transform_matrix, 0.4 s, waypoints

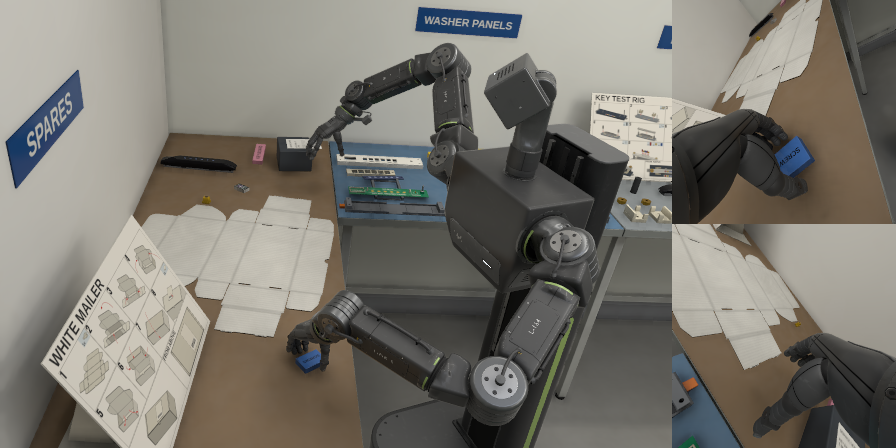R 215 -645 938, 0 0 -100, 100 0 0, 81, tips 13 -10 103, 18 89 104, 3 90 105, -11 90 102, -24 88 86. L 508 40 820, -1 4 -100, -25 97 4, 55, tips 13 -5 104, 18 -73 106, 3 -73 105, -10 -74 102, -23 -76 92. Base. Camera 894 913 1709, -37 -78 -51, -92 38 8
right matrix: -0.001 1.000 -0.002 0.215 1.000 0.001 0.002 -0.645 0.002 -0.002 -1.000 0.938; gripper: 0.081; thumb: 0.013 -0.010 0.103; index: 0.018 0.089 0.104; middle: 0.003 0.090 0.105; ring: -0.011 0.090 0.102; little: -0.024 0.088 0.086
left matrix: -0.968 -0.252 -0.009 0.508 -0.252 0.967 0.036 0.040 0.000 0.037 -0.999 0.820; gripper: 0.055; thumb: 0.013 -0.005 0.104; index: 0.018 -0.073 0.106; middle: 0.003 -0.073 0.105; ring: -0.010 -0.074 0.102; little: -0.023 -0.076 0.092
base: 0.000 0.000 0.000

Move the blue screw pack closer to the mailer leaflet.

right matrix: -0.001 1.000 -0.001 0.215 1.000 0.001 0.001 -0.645 0.001 -0.001 -1.000 0.938
left matrix: -0.965 -0.261 -0.007 0.508 -0.261 0.965 0.034 0.040 -0.002 0.035 -0.999 0.818; gripper: 0.045; thumb: 0.013 -0.011 0.104; index: 0.018 -0.069 0.106; middle: 0.003 -0.068 0.105; ring: -0.010 -0.068 0.102; little: -0.023 -0.071 0.092
